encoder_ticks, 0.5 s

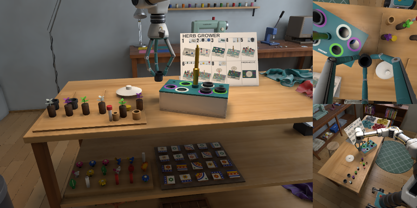R joints 67 53 -77 84 77 -83 -35, 617 -409 144, 0 0 -100, 44 90 0, 39, tips 0 -25 199, 22 13 199, -23 14 199. Torso joints 507. Base. Camera -301 -303 408, 91 -9 -41, -11 -99 -2
2814,2656,1177,3001,2923,1099,1654,39,0,-25,199,22,13,199,-23,14,199,507,0,0,2048

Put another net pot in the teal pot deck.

2807,2712,1205,2896,2947,1107,1492,24,0,-18,198,13,8,196,-14,8,197,507,0,0,2048
